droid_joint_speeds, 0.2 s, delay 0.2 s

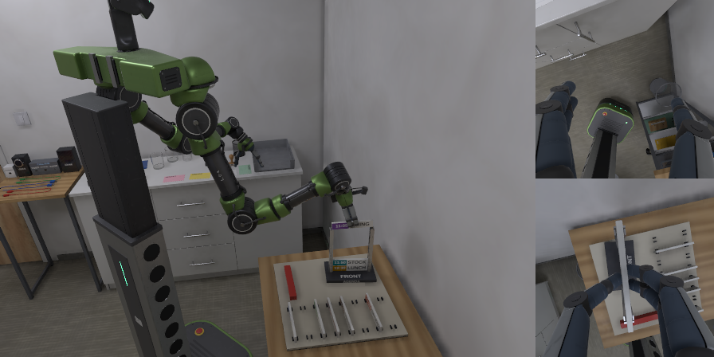R joints 47 9 108 33 -96 99, 450 -550 1055, 11 -29 -95, -80 -60 9, 3, tips 0 -10 145, 12 10 146, -12 9 146. L joints 7 36 53 40 -76 100, 714 221 972, 7 -1 -100, 39 -92 3, 126, tips 0 75 145, 12 -74 147, -12 -74 147. Torso joints 774. Base. Camera -591 -1088 1870, 65 59 -47, 64 -76 -6

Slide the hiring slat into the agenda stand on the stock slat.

[0.02, 0.07, -0.23, 0.04, 0.00, 0.00, 1.00, 0.000, 0.000, 0.000, 0.000, 0.000, 0.000, 0.000, 0.000, 0.000, 0.00, 0.00, 0.00, 0.00, 0.00, 0.00, 0.00, 0.000, 0.000, 0.000, 0.000, 0.000, 0.000, 0.000, 0.000, 0.000, 0.000, 0.000, 0.000, 0.00]
